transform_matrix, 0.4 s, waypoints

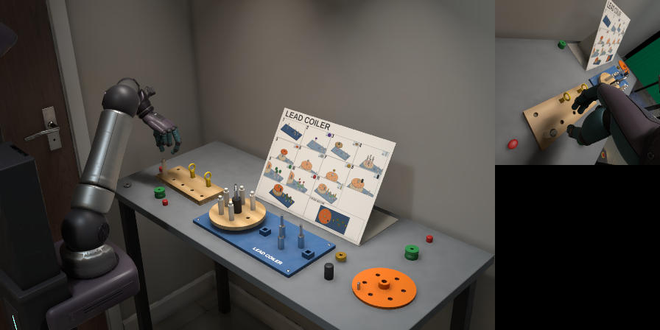R 534 311 924, 0 -1 -100, 47 -88 1, 28, tips 15 25 124, 23 68 125, 6 68 125, -10 40 66, -21 39 60. Base. Camera -463 -1225 1733, 59 68 -44, 74 -68 -5
matrix: 0.883 0.469 -0.003 0.534 0.468 -0.883 -0.011 0.311 -0.008 0.008 -1.000 0.924; gripper: 0.028; thumb: 0.015 0.025 0.124; index: 0.023 0.068 0.125; middle: 0.006 0.068 0.125; ring: -0.010 0.040 0.066; little: -0.021 0.039 0.060
base: 0.000 0.000 0.000

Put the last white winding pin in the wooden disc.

matrix: 0.867 0.499 0.000 0.531 0.499 -0.867 -0.005 0.344 -0.002 0.004 -1.000 0.901; thumb: 0.014 0.025 0.124; index: 0.023 0.068 0.126; middle: 0.006 0.069 0.125; ring: -0.010 0.040 0.065; little: -0.021 0.039 0.059
